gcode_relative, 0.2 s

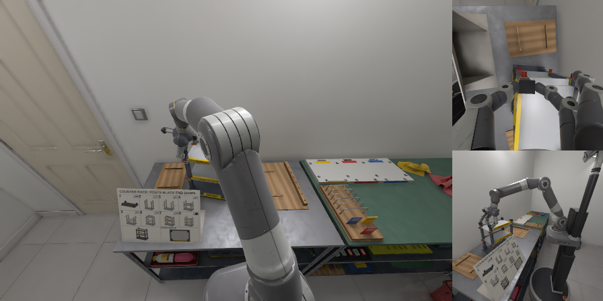R 702 217 368, 24 13 -96, 91 -36 18, 29, tips 0 -28 176, 30 95 176, 0 23 178, -30 95 176. Base. Camera 23 138 906, 75 -17 -64, -22 -97 0

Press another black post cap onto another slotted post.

G91 G1 X2.1 Y-3.9 Z-0.1 A2.7 B0.4 C0.0 S13.6
